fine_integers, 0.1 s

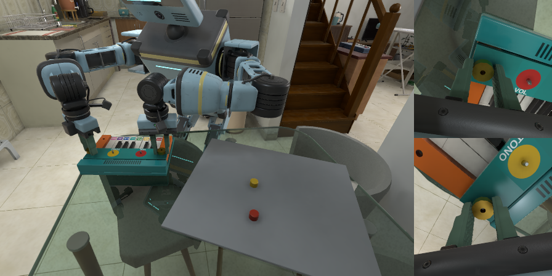R 582 -83 60, 0 1 -100, 20 98 0, 26. L 488 127 62, 0 1 -100, 49 -87 -1, 27. Base. Camera 940 481 479, -77 -33 -55, -41 91 2
58206,-8272,6033,-3179,-31224,-77,2561,48765,12697,6238,-30323,-8001,-13,2671,0,0,0

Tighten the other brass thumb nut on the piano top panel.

58201,-8268,6048,-10504,-29596,-21,1572,48656,12709,6241,-31394,-562,47,1680,-3,11,2
